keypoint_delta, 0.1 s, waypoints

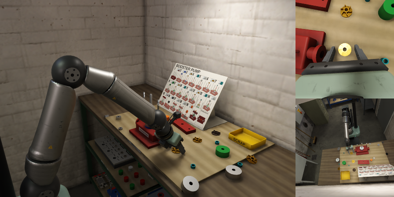R 121 569 886, 41 82 40, 70 0 -71, 62. Base. Camera 597, 0 35 94, 100 1 0

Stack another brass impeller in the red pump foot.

R500500500516499484485499516 B500500500
